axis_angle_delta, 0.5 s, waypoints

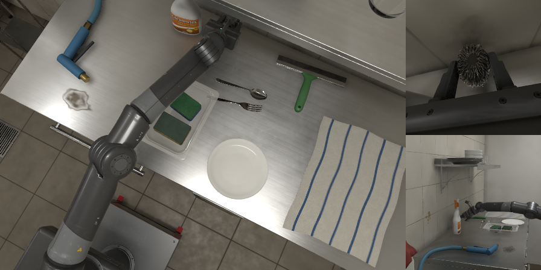R 1045 -74 76, 87 -1 -49, -1 -100 0, 49. Camera 452 -262 1014, 20 10 -97, 45 -89 0

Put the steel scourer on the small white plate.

position: -9.3 -4.9 2.7; rotation: 0.12 0.29 -0.95 8.9; gripper: 4.1
